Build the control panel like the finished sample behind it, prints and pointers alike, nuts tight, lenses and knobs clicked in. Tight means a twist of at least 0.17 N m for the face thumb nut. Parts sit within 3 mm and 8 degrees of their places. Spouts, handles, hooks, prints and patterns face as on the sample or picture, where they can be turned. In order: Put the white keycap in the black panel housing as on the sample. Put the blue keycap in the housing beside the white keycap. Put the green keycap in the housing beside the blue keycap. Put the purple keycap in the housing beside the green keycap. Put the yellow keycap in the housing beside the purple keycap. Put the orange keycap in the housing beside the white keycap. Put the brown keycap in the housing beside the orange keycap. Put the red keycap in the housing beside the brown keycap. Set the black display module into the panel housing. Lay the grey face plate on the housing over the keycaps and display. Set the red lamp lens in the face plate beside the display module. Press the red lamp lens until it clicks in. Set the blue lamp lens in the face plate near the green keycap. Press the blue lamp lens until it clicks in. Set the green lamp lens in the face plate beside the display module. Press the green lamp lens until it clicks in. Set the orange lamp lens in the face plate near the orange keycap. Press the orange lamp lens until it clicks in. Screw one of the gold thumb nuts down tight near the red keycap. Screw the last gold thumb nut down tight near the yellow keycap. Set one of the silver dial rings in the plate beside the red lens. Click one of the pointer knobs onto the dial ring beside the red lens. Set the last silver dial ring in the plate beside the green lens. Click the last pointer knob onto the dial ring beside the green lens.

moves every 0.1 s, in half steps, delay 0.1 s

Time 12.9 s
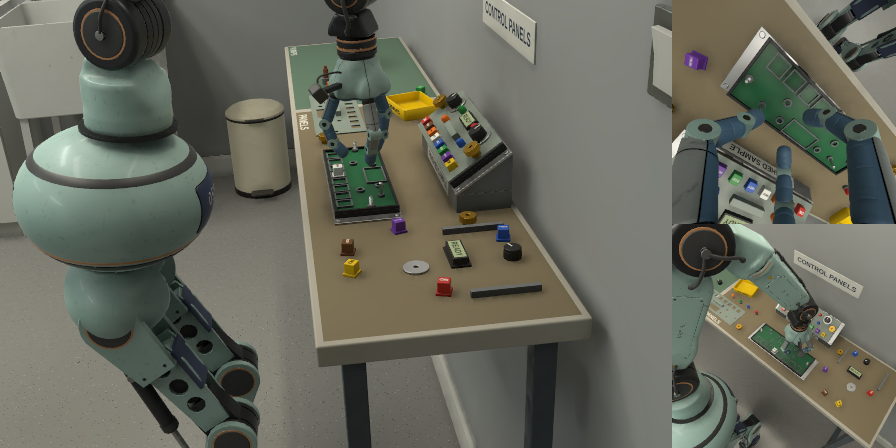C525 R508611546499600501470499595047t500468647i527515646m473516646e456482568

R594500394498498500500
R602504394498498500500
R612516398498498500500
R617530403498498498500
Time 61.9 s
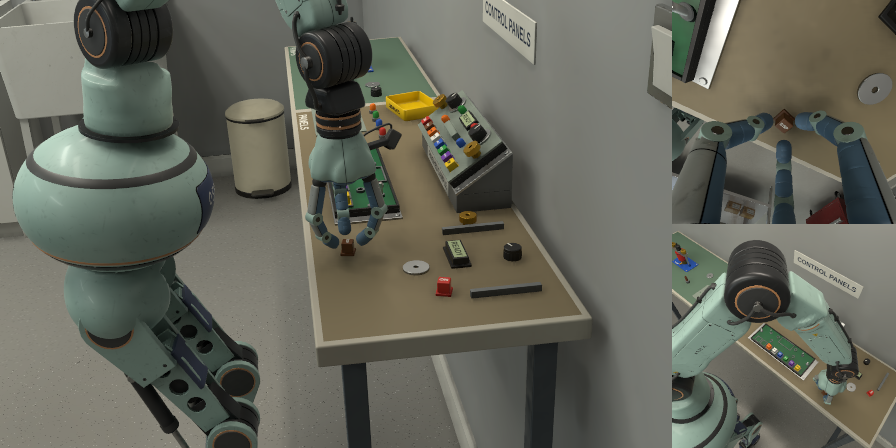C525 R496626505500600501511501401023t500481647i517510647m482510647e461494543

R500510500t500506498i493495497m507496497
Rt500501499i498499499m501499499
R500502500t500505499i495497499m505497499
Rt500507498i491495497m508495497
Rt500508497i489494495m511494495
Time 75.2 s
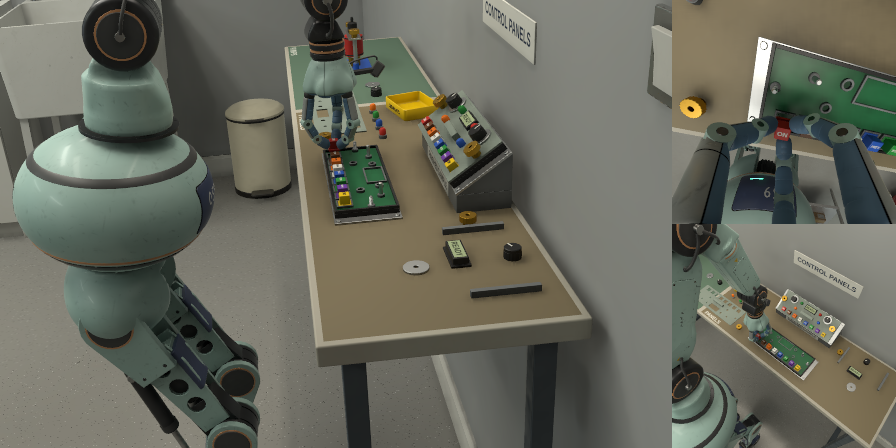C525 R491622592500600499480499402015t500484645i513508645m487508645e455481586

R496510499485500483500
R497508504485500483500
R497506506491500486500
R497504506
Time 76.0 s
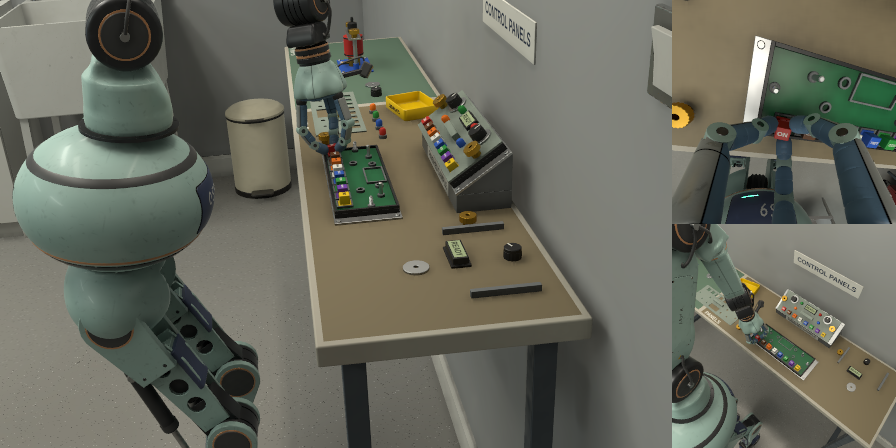C525 R490624592510599491480493402015t500484645i513508645m487508645e455481589

R505504495515500515500t500504498i494497497m505498498
R505502497512500513500
Rm506498497
Ri493496496
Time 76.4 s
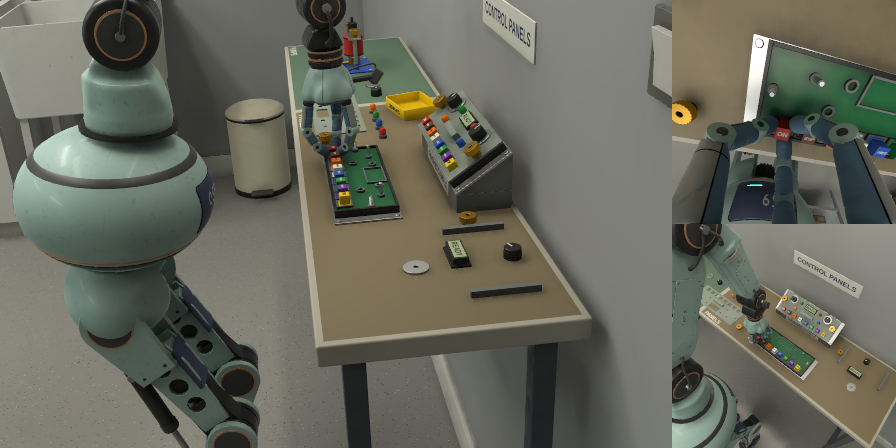C525 R491625591500600499480499402015t500484645i513508645m486508645e458482586

hold
hold
R500500500502500500500t500502499i496498498m504498498
Rt500501500i499500500m501500500
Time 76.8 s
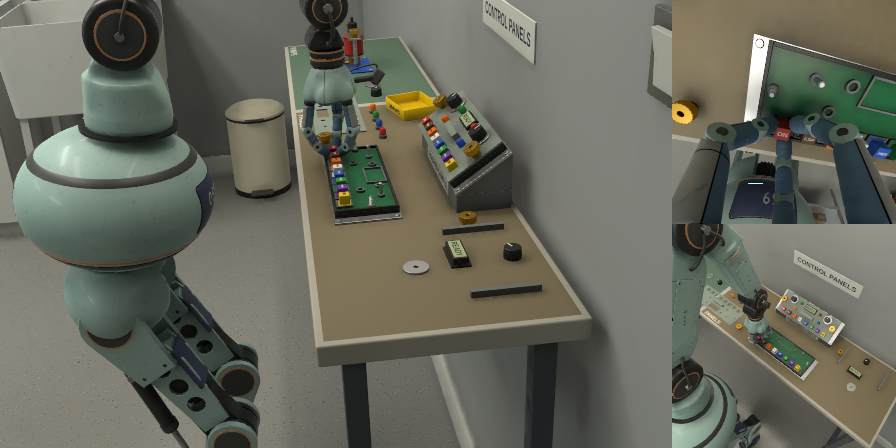C525 R491625592500600500480500402015t500484645i513508645m487508645e458482586

Rt500498500i502501500m498501500
Rt500496500i503502500m496502500
R500492500t500490500i509505500m491505500
R502480498t500480501i518510501m483510501
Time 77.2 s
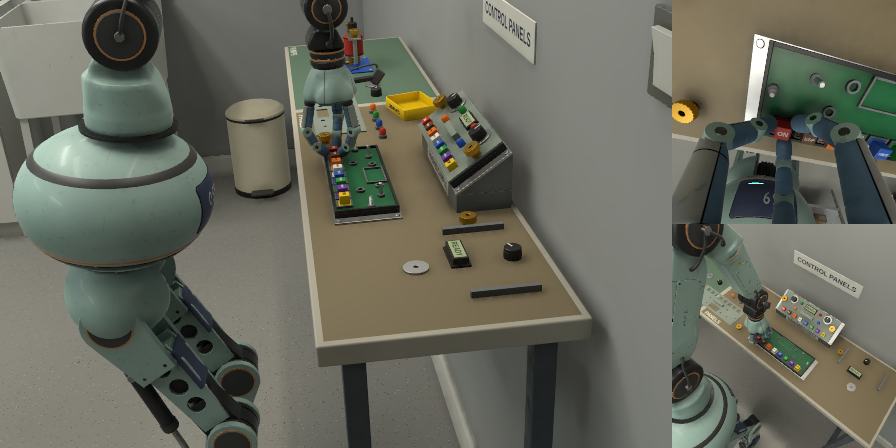C525 R491625592499600500480500402021t500481645i516509645m484509645e457482586

R507462487i516509501
R514452470498502500500m489506501
R526462438498506500500
R540480410500508500500
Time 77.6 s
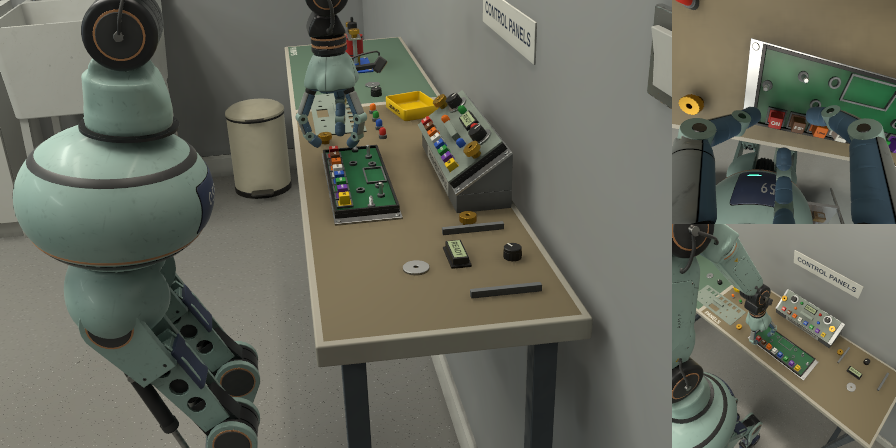C525 R493617587500600500479500402058t500463646i532518646m468518646e451479583

R553492388500508500500t500499500m499501500
R557498377500508500500
R556502372498510500500
R556502372498510500500
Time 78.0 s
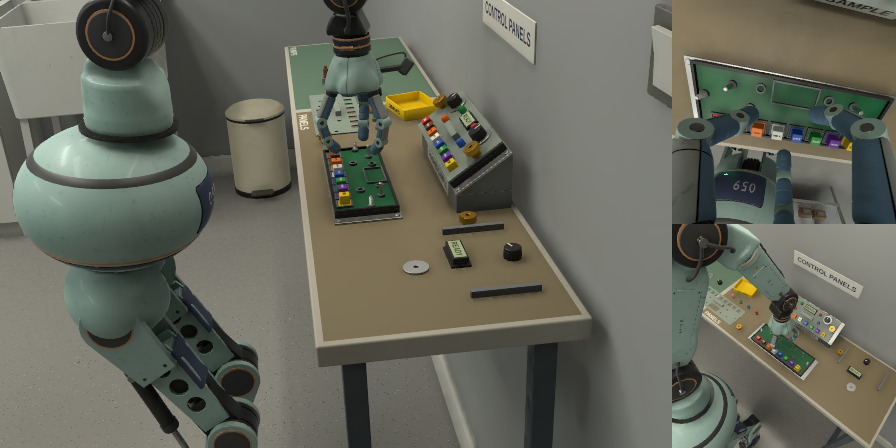C525 R505615563500600501473501404060t500462646i533519646m467519646e457482573

R558502373498510500500
R558502371498510500500
R558500373498510500500
R558500371498510500500
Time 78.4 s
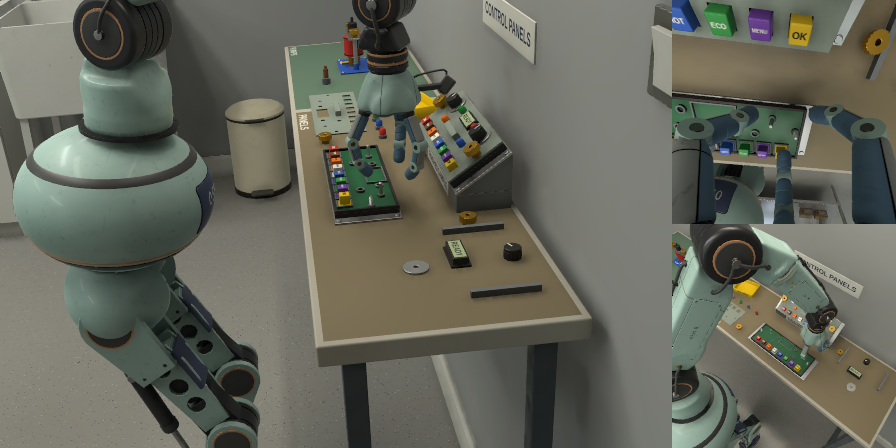C525 R517615535500600501465501406060t500461646i533519646m467519646e466490560

R557504375498510500500
R557510377498508500500
R549522394498508500500
R539532414498506500500
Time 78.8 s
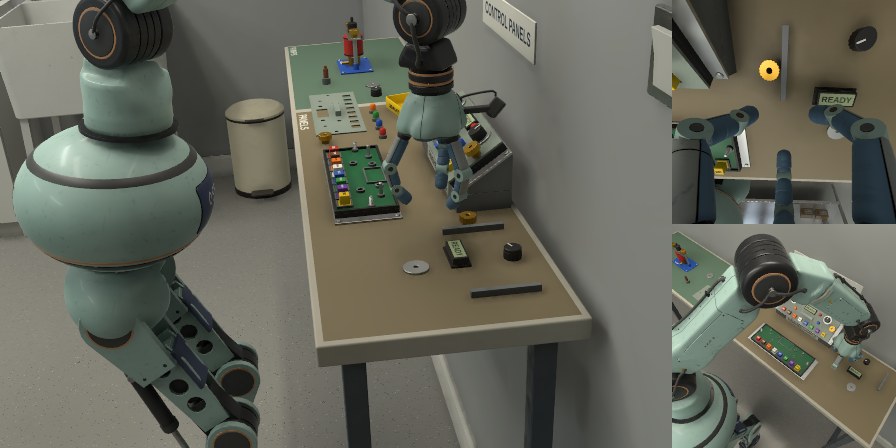C525 R530616508499600501459501409060t500461646i533519646m467519646e474503545

R525530446498504500500
R513522474
R506510491
hold
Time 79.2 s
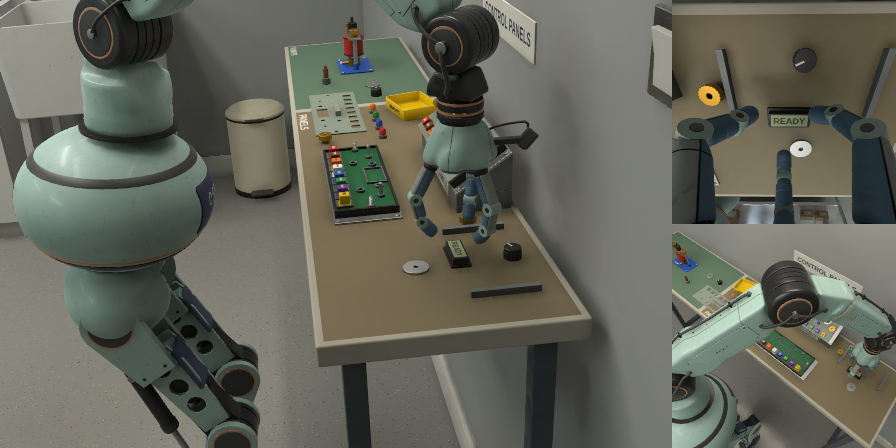C525 R535622498499600501457500410060t500461646i533519646m467519646e477511540

hold
hold
R500510500t500504500i496498500m504498500
R500520498
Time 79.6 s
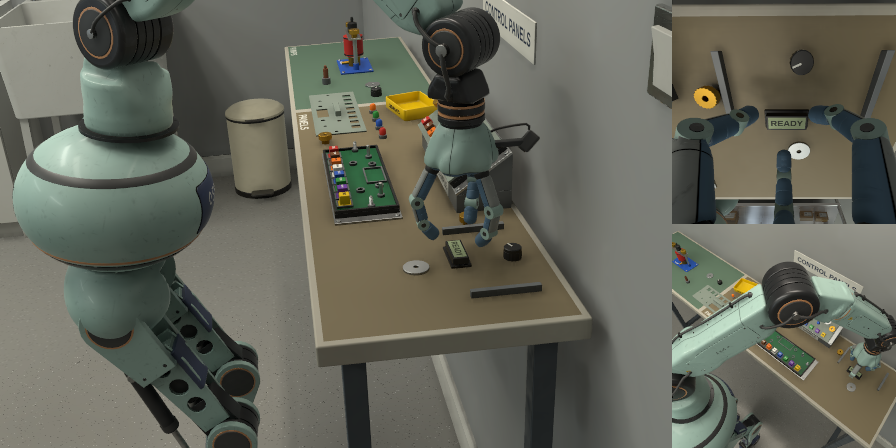C525 R535623498499600500457500410059t500462646i533519646m467519646e477511540

R501526496t500505500m504498500
R501526496t500504500i496498500m504498500
R500524498t500504500m504498500
R500516500t500504500i496498500m504498500
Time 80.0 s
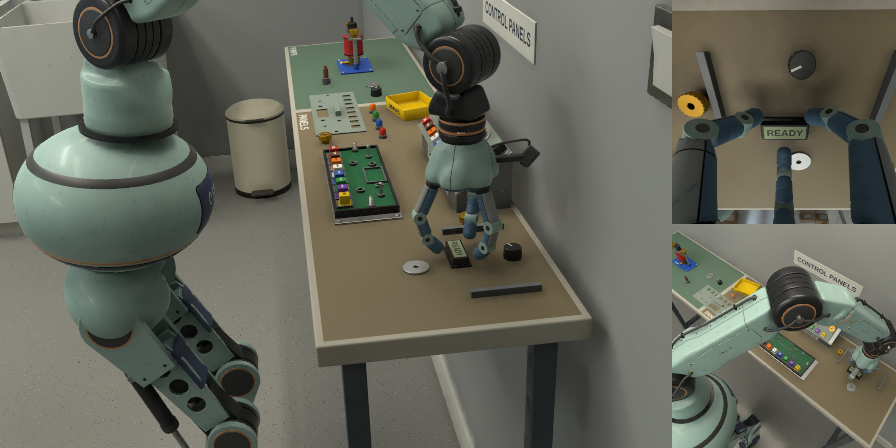C525 R535628497499600501457500410048t500468646i528516646m473516646e479514539

Rt500504500i496498500m504498500
R500502500t500504500m503498500
Rt500504500i497498500m503498500
Rt500504500i497498500m503498500
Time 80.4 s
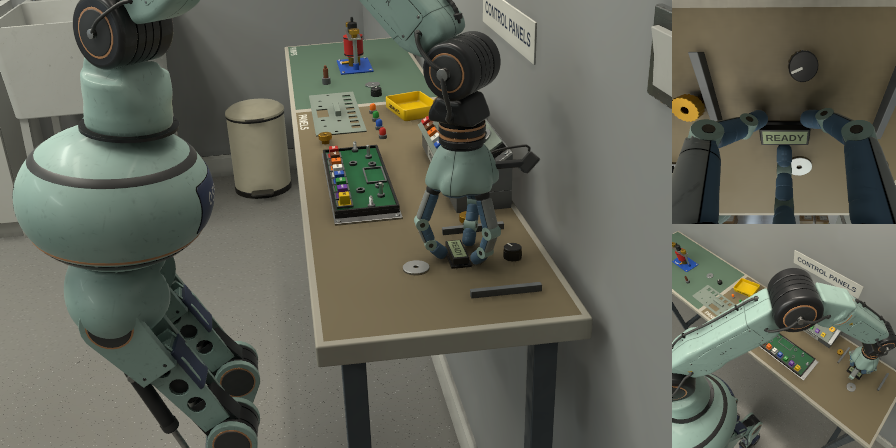C525 R535629497499600500457500410039t500473646i524514646m476514646e479515539

Rt500504500i497498500m503498500
Rt500504500i497498500m503498500
Rt500504500i497498500m504498500
Rt500504500i496498500m499500500
Rt500499500m499500500
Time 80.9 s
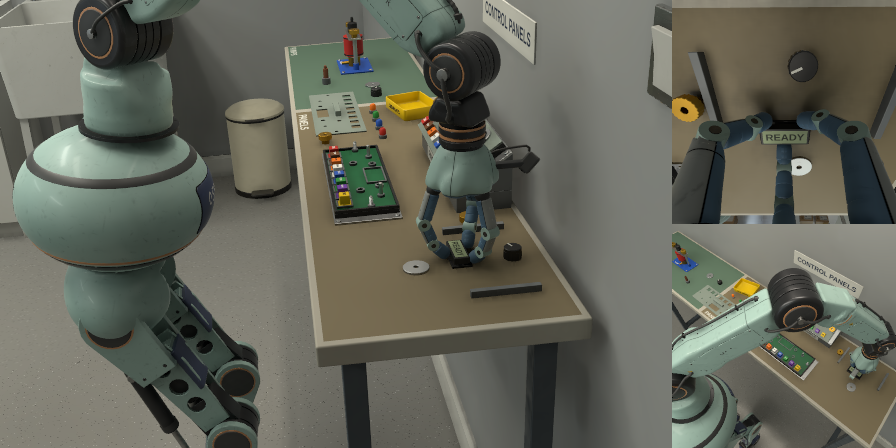C525 R535629497499600500457500410031t500478647i521512646m479513647e479515539

Rt500503499i496498499m505496498
Rt500507497i492496496m511493496
Rt500511495i488494493m516491493
Ri488495494
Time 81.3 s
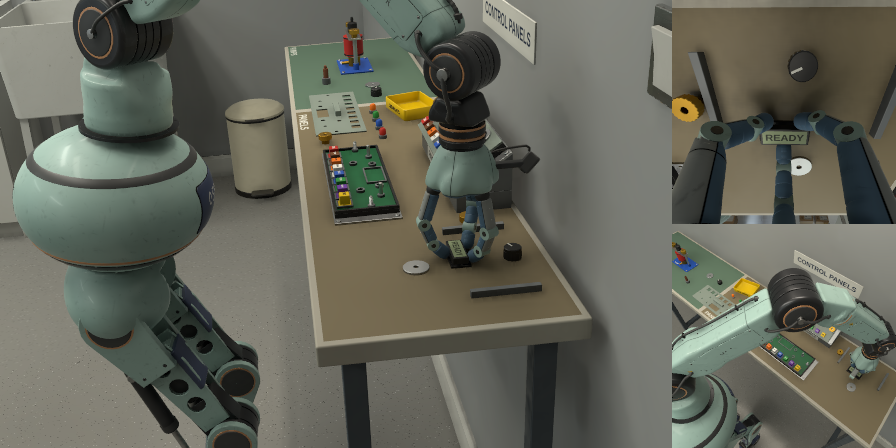C525 R535629497499600500457500410027t500480646i518508645m479512646e479515539

Rm515491493
Rt500507498i492500498m514490493
Rt500506498i492502498
R500496500
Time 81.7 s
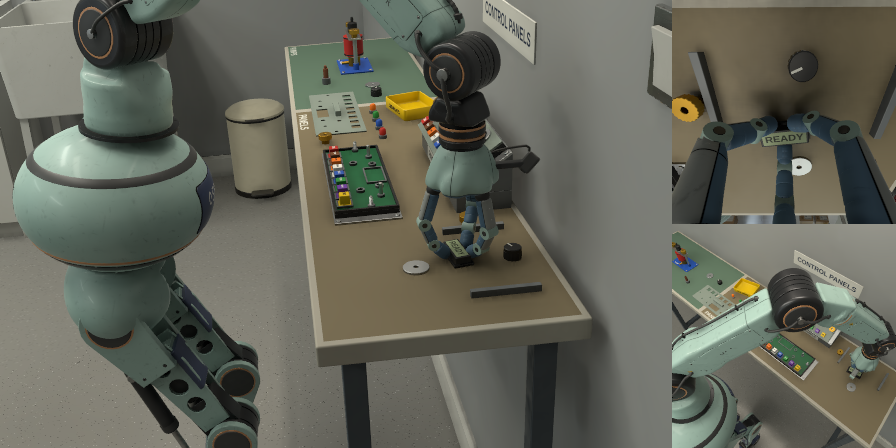C525 R535629497499600500457500410021t500483645i515504643m480513646e479515539

R500490500m514489493
R500482500
R498478500i491503498
R498480500
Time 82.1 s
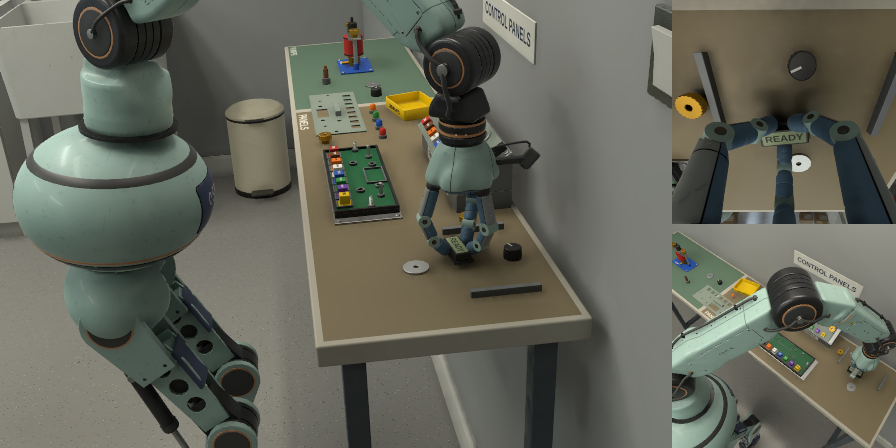C525 R535626497499600500457500410021t500483645i515505644m480512646e478513539

R500486500
R502492500
Ri492504497
hold
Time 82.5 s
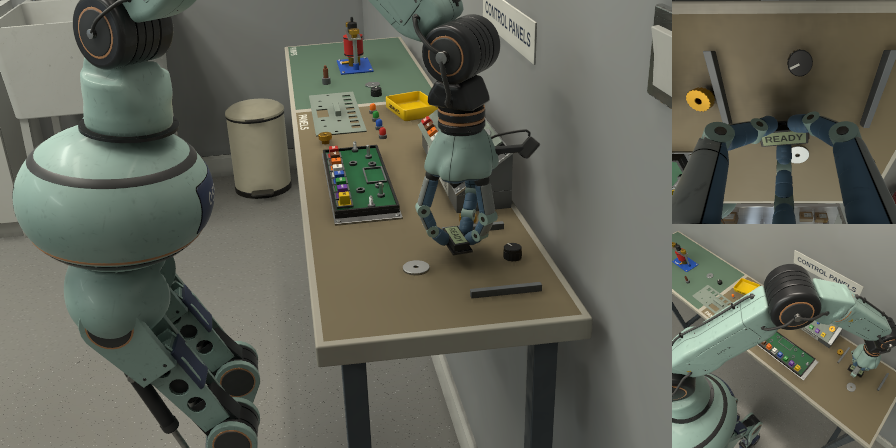C525 R535624497499600500457500410021t500483645i514505644m479512647e478512540

hold
R497490506
R493480517
R486464540500502500500
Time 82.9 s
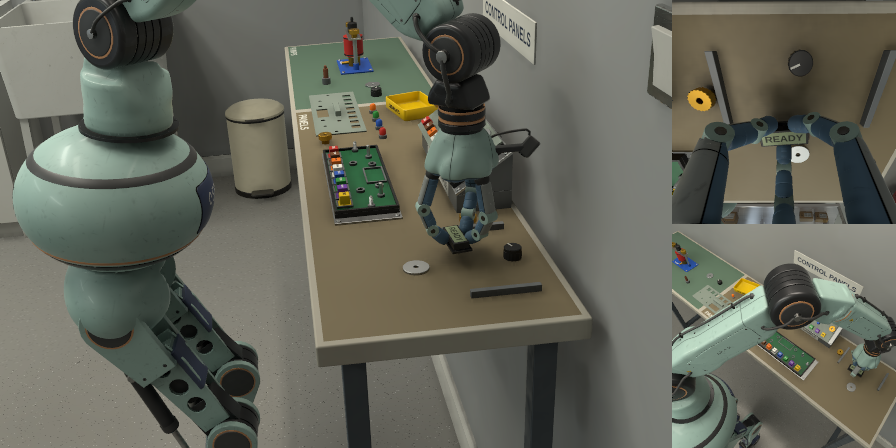C525 R534622498499600500457500410021t500484645i514506644m479512647e477510541

R477454567i492505498m516488492
R470462592500504500500
R464482609500506500500
R461494617
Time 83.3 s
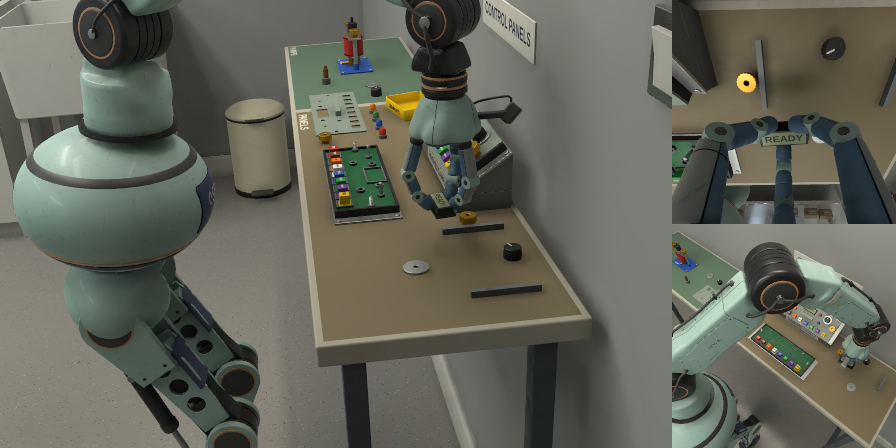C525 R529614514500600500454500411021t500484645i514506644m478512647e471497553

R458498618502504502500
R458500618502506502500t499504498i493505499
R461502617
R461508617500504500500
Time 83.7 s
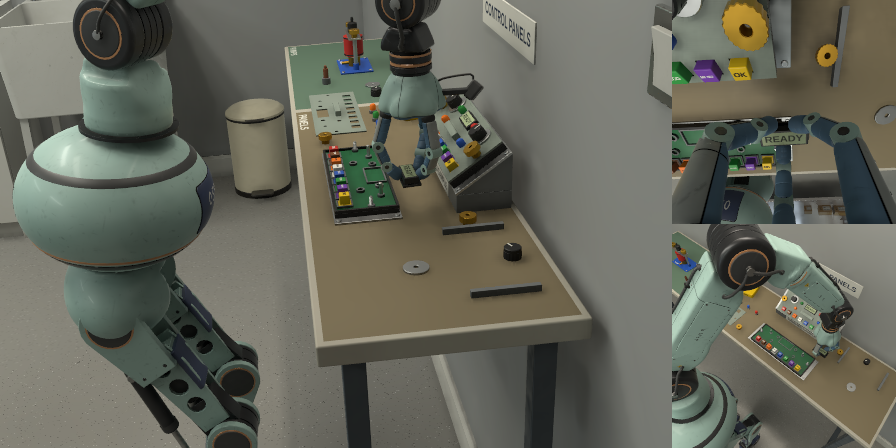C525 R520614539499600500451499413021t500484645i514506644m478512647e464488565

R462516613502504500500
R467530597502504500500
R472540578502504500500
R484532548t499504498m517489491
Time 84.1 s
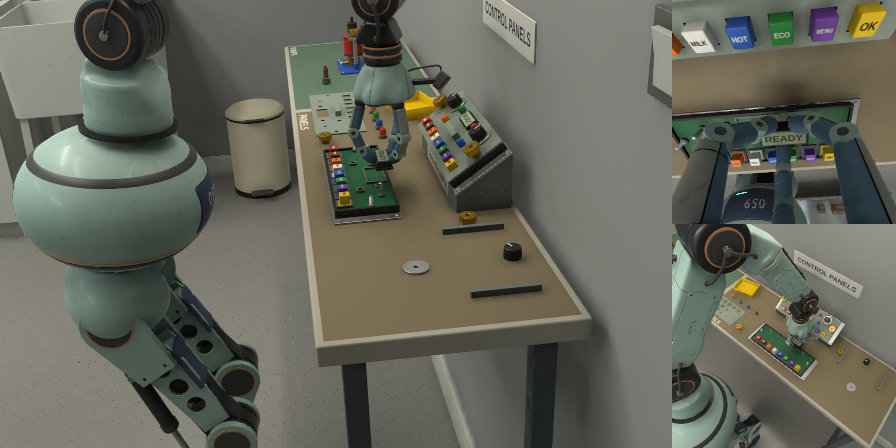C525 R512619562500600499449499414022t500483645i514506644m478512647e463486574

R493518525
R496508509
hold
hold
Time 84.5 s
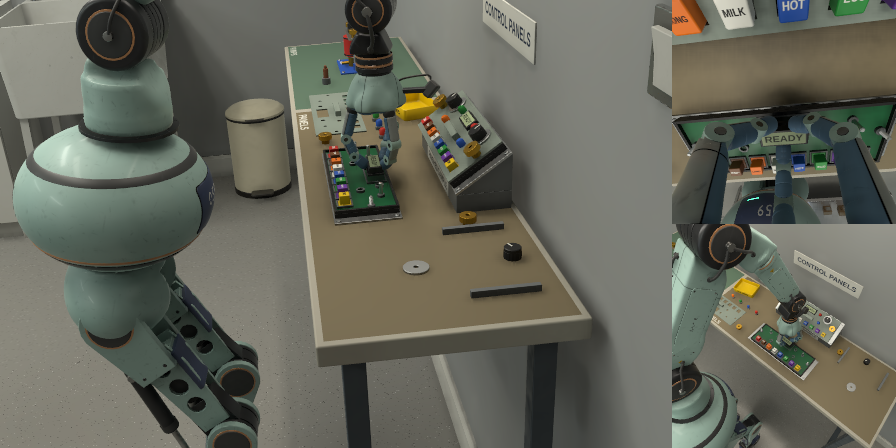C525 R510623567499600500448500414022t500483645i514506644m478512647e464487575

hold
R500502500497500495500
R498506500489500486500
R498508500485498481500
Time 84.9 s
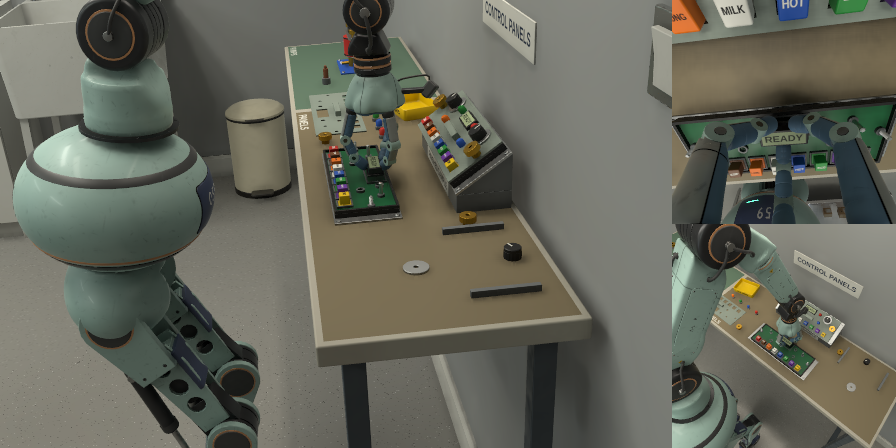C525 R510623567504600496448499414022t500483645i514506644m478512647e464486576

R498506502489498484500
R497504504496500489500
R495502503499500496500
R498504502501500504500
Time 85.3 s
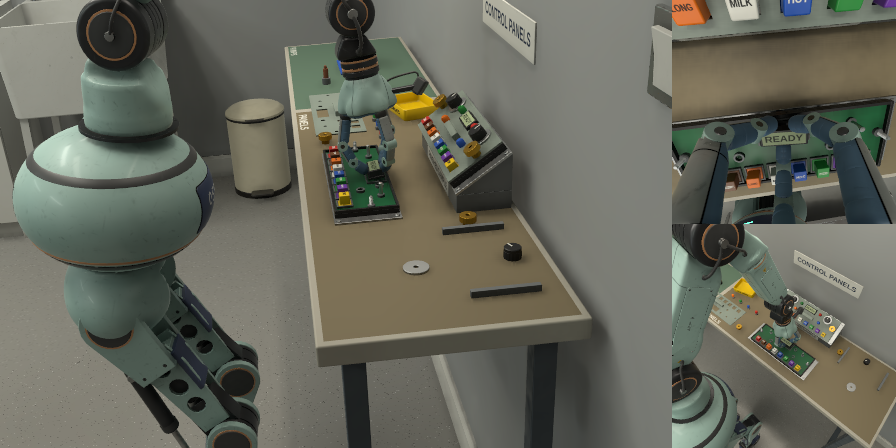C525 R509624567513599492449499414022t500483645i514506644m478512647e462485577

R502506498507500514500
R505508497511500518500
R505508497511500516500
R504506499508500510500
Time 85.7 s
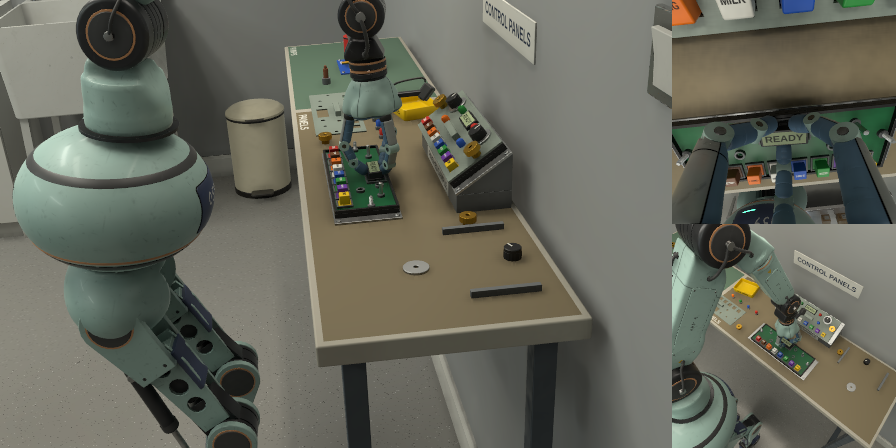C525 R510625567502600498449499414022t500483645i514506644m479512646e466487575

R502504498505500505500
hold
Rt499504499i493505498m517489491
Rt499504499
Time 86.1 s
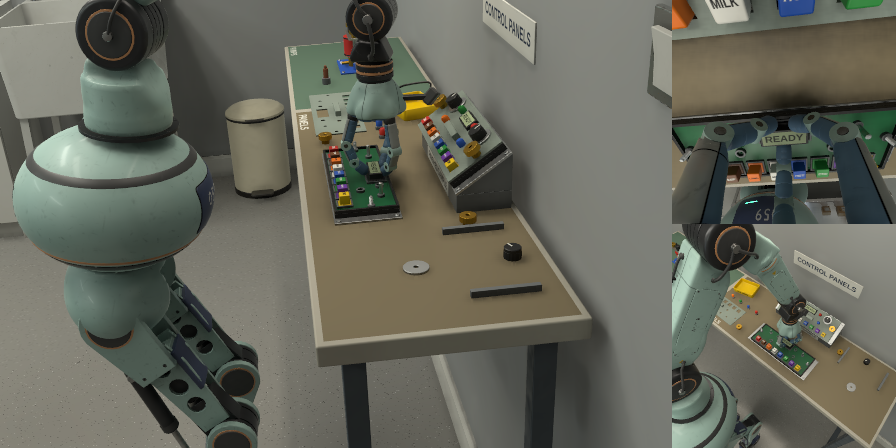C525 R510625567499600500449499414022t500483645i514506644m479512646e467488575

R500500500500500500500t499504499
Rt499504498
hold
hold
R500502500t499502499i496502499m511493495
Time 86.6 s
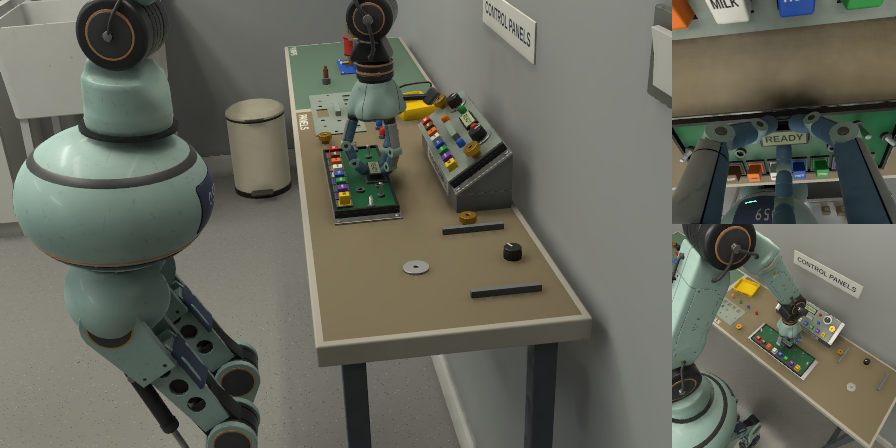C525 R510625567499600500449499414022t500483645i515506644m479512646e467488575

R500502500500500498500t500501500i499501500m502499499
Rt500498500i502501500m498501500
Rt500496500i503503500m497502500
R499494506500498500500t500490500i508506500m493504500
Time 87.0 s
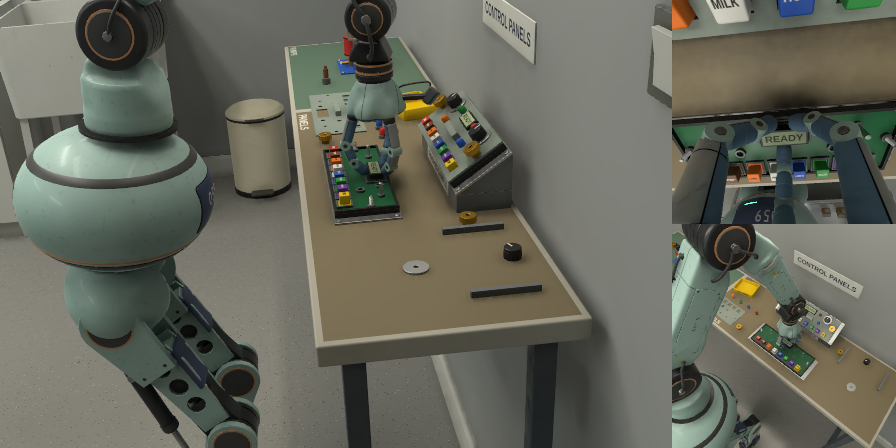C525 R510625567500600500449500414025t500482645i516506644m478513646e466488575

R496482520500494500500t500487501i511509501m492505500
R492464549500486500500i509507502m495503501
R487452579500474500500t500495501i505504502m500499500
R481462606500464500500t500499501
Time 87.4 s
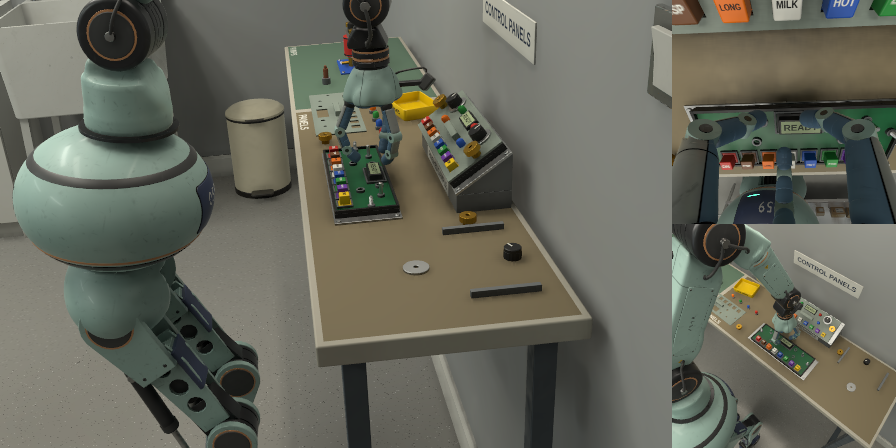C525 R508618577500600500459500409046t500470646i526514646m471517647e460484580

R477480626500458500500
R475492636500454500500i500501500m502499500
R475498636502454502500
R475500640502454502500
